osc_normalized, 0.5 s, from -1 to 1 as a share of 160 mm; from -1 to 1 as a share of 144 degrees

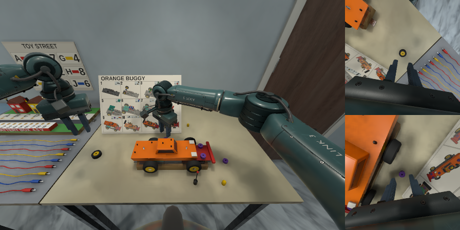R 517 35 57, 1 0 -100, 71 70 1, 35. L 419 320 160, 0 0 -100, -44 90 0, 27. Base. Head 0 35. Camera 117 0 434, 82 0 -57, 0 -100 0

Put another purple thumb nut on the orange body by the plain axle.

[0.000, -0.010, -0.158, 0.004, 0.003, -0.003, 0.36, 0.000, 0.000, 0.000, 0.000, 0.000, 0.000, 0.52, 0.000, 0.000, 0.000, 0.000, 0.000]
